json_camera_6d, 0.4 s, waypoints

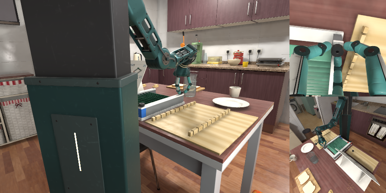R 225 -35 1001, 3 97 25, 35 23 -91, 30, tips 0 -24 153, 20 12 152, -19 11 153. Base. Camera 322, -2 -96 -26
{"arm": {"position": [0.225, -0.035, 1.001], "rotation": [0.935, -0.118, 0.334, 0.353, 0.228, -0.907], "gripper": 0.030, "thumb": [0.000, -0.024, 0.153], "index": [0.020, 0.012, 0.152], "middle": [-0.019, 0.011, 0.153]}, "base": [0.000, 0.000, 0.000]}

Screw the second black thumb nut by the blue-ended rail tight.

{"arm": {"position": [0.225, -0.036, 1.001], "rotation": [0.478, -0.242, 0.845, 0.878, 0.107, -0.466], "gripper": 0.010, "thumb": [0.000, -0.018, 0.153], "index": [0.016, 0.010, 0.152], "middle": [-0.014, 0.008, 0.153]}, "base": [0.000, 0.000, 0.000]}
